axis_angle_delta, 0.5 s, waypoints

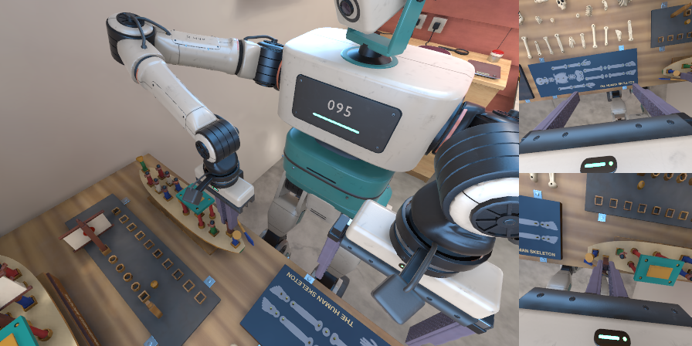R 337 -127 116, -2 0 -100, 0 -100 0, 14. L 371 190 266, 0 0 -100, 0 -100 0, 128. Base. Camera 560 134 644, -55 -42 -72, -63 78 3

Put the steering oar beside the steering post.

right position: -0.1 0.4 0.0; rotation: -0.99 -0.17 0.00 6.2; gripper: 2.9
base: 0.0 0.0 0.0
